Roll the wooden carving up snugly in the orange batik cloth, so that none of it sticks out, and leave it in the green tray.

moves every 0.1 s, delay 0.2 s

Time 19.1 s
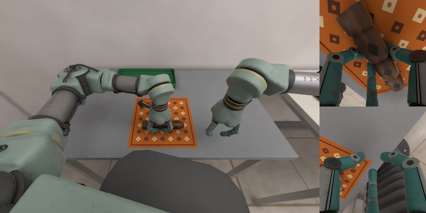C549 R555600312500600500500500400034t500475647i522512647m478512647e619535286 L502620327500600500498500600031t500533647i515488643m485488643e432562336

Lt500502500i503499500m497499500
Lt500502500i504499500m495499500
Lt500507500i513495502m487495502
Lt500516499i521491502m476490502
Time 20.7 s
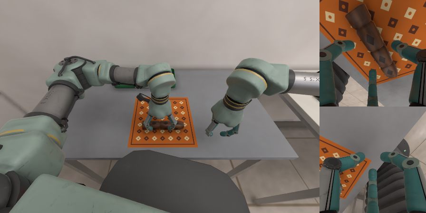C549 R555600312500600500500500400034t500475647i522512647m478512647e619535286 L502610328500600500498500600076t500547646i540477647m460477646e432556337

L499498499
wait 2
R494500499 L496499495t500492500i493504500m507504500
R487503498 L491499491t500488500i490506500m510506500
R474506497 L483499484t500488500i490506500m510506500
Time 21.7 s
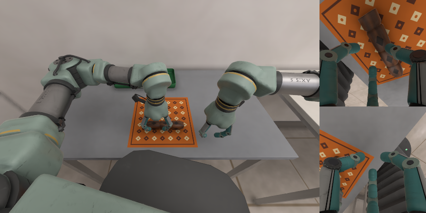C549 R548602312500600500500500400034t500475647i522512647m478512647e614537291 L497609323500600500498500600050t500532646i529483647m471483646e429554336

R456515496500500501500 L473504473t500499500i498501500m501501500
R466518497 L480509480500501500500t500492498i491505497m509506497
R476520497 L487513487t500502502i504498502m497499502
R488519498 L494514493t500496499i495503498m505503498
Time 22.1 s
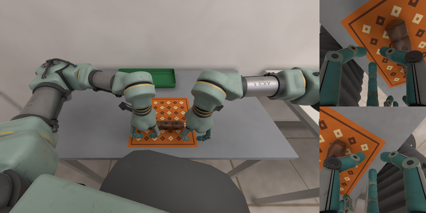C549 R532607311501600500500500400034t500475647i522512647m478512647e601542301 L487609314500600501499499600028t500523645i518490644m481489644e421556334

R496515498 L498512496t500504502i505497503m496497503
R500508499 Lm497498502
hold
hold
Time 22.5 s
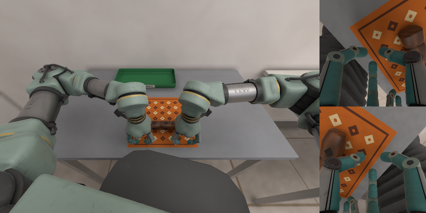C549 R526614311500600500500500400034t500475647i522512647m478512647e595547304 L483614310500600500499500600025t500522645i517490645m482490645e418559332

L500499499
hold
R500500499 L500500499
R500502499 L500503498
R500506498 L500506498
R500510498501500500500 L500510498
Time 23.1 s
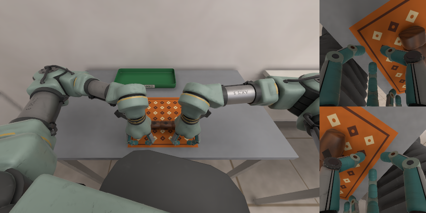C549 R526615311500600500500500400034t500475647i522512647m478512647e595548304 L483615310500600500499500600033t500525647i522488647m479488647e417560332

R500513498 L500513499
R501513498 L500513499
R501511498 L500511499
R501508499 L501508499500501500500
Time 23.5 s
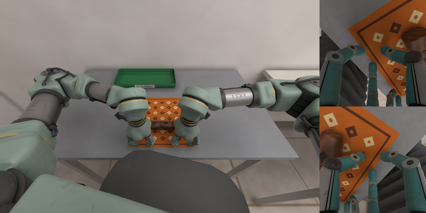C549 R526618311500600500501500400034t500475647i522512647m478512647e595550304 L483618310500600500499500600033t500525647i522488647m479488647e417562332

R500506499 L501505499
L501505499
Lm499499500
hold
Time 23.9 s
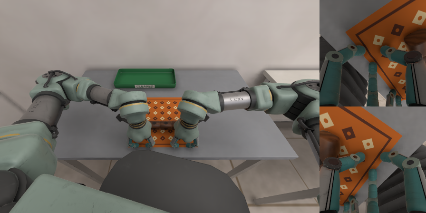C549 R526621311500600501500501400034t500475647i522512646m478512647e595552305 L483621311500600500500500600033t500525647i521488646m479488646e417564332

Lm498499501
Li501499501m498499501
Rt500504500i497499500m503498500 Lt500496500i497501501m502501501
R501503499t500505500i496498500m504498500 L500503498i497502501m503502501
R501502498t500505500 L500502498t500496500i497502500
Rt500505500i497498500m503498500 Lt500496500i496502500m503502500
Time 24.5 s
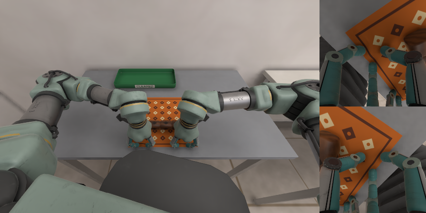C549 R526621311500600501500501400033t500476647i522512646m479512646e595552305 L483621311500600501500499600031t500524646i521488646m479488646e417564332

Rt500504500i497498500m503498500 L500501498t500496500m504502500
Rt500504500i497498500m504498500 Lt500496500i497501500
Rt500504501i497498501 Lt500496501i497502501m504502501
Rt500504501i497498501m504499501 Lt500496500i497502500
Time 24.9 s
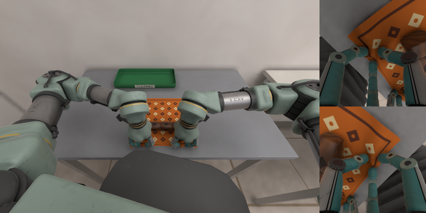C549 R526621311500600501500501400022t500483646i517510646m482510646e595552304 L483621310500600500500500600021t500518646i516491646m483491646e417564331

Rt500504500i497498500m504499500 Lt500495500i496502500m504502500
Rt500505500i496498500m505498500 Lt500495500i496502500m505502500
Rt500505500i496498500m505498500 L499502499t500495500i496502500m501499500
Rt500505500i496498500m505498500 Lt500495500i496502500
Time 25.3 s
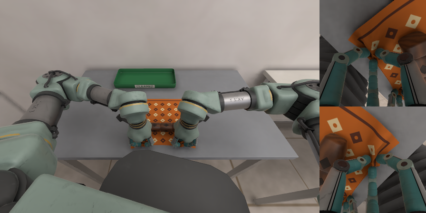C549 R525621311499600501500501400014t500488647i513507647m484508647e595552304 L483621310500600500500500600013t500513646i512493646m485493647e417564332

Rt500505500i496498500m501501500 Lt500495500i496502500
Rt500505500i496498500 Lt500495500i496502500
Ri495497500 Lt500496498i495503498m506502498
Rt500505497i494495497m507496497 Lt500487492i484510489m517510490
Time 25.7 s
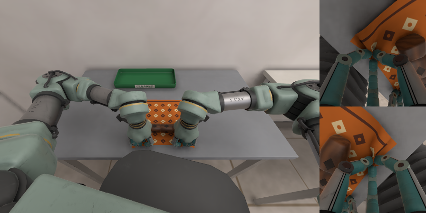C549 R525621310499600501501501400006t500493647i509506647m487507647e595552304 L483621311501600500500500600007t500508647i509494647m485493647e417564332

Rt500515491i482489488m519489489 Lt500479486i474516480m526515482
Rt500523485i473483478m527484481 Lt500476484i472518476m525515481
Rt500525483i471482475m526485479 Li472518477
Ri471482476
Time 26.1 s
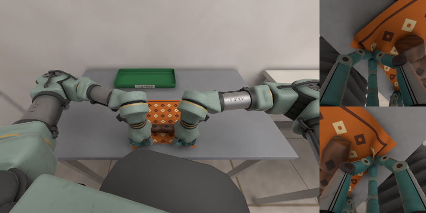C549 R526621311500600501500501400002t500494647i508506647m491505645e595552304 L483621310500600500500500600001t500506646i508494646m491495644e417564332

Rm526485480
hold
R501500499 L500499499499500500500
R501496500 L500495500
R501489503 L500488503
R501480508499500500500 L500479507
R501474514 L500473513500499500500
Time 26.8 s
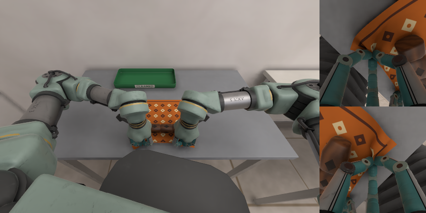C549 R526620310500600501500501400001t500495647i508506647m491505645e595552304 L483621310500600500500500600001t500506646i507494646m492495644e417564331

R501473520499500499500 L500472520
R500477526498500499500 L500476526498499500500
R500483531497500500500 L500483531497500500500
R500490535495500500500 L500490534495500500500
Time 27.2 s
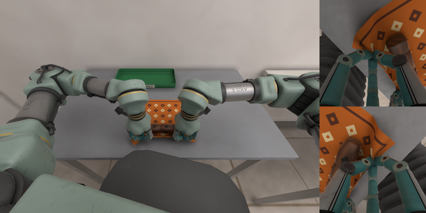C549 R526613315500600500500500400001t500495647i508506647m491505645e594546304 L483613315500600500499500600001t500506646i507494646m492495644e415558332

R501496537493500500500 L500496537493500500500
R501502537491500500500 L500501538491500500500
R501506537489500500500 L500506538489500500500
R501510536488500500500 L500510537488500500500
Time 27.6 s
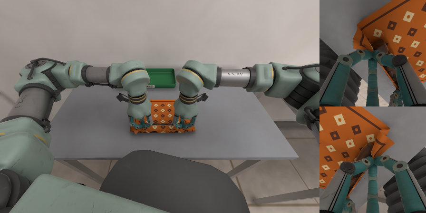C549 R526609326500600494500494400001t500495647i508506647m491505645e591542306 L483609326500600494499506600001t500506646i507494646m492495644e413554331

R501514534487500500500 L500514534487500500500
R501516528487500500500 L500516528487500500500
R500517520488500500500 L501517520488500500500
R500516512491500500500 L500518511490500500500
